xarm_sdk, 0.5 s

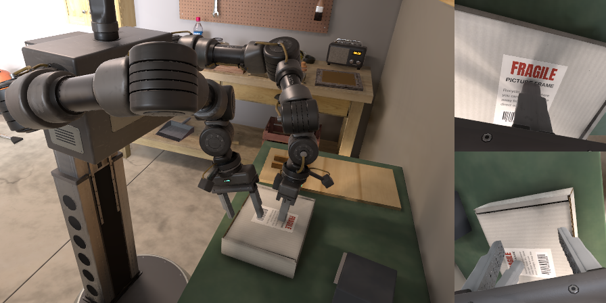R 497 -63 985, 38 3 -92, -92 -6 -38, 70. L 568 36 929, -8 -14 -99, 8 -99 14, 0. Base. Camera 726 -652 1525, -38 78 -50, 89 45 4
right.set_servo_cartesian([497.0, -62.7, 985.3, -157.6, 0.0, -86.1])
right.set_gripper_position(541)
left.set_servo_cartesian([568.5, 36.2, 928.9, 172.0, 5.0, 4.1])
left.set_gripper_position(0)
base.move(0.0, 0.0, 0.0)

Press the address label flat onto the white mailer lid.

right.set_servo_cartesian([505.1, -166.1, 1009.7, -164.1, -0.1, -86.0])
left.set_servo_cartesian([520.5, 32.6, 938.9, 171.9, 5.2, 4.0])
base.move(0.2, 0.0, 0.0)
